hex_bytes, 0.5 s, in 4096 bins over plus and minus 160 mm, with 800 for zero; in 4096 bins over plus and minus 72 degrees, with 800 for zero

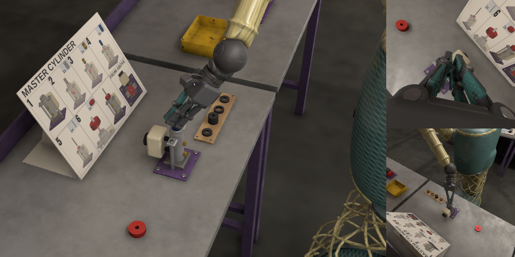R -48 1061 1211, -61 78 -15, -24 0 97, 7. Base. Camera 1227, 0 67 74, 100 0 0

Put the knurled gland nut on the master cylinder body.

8368037BC800800800AD5800800800
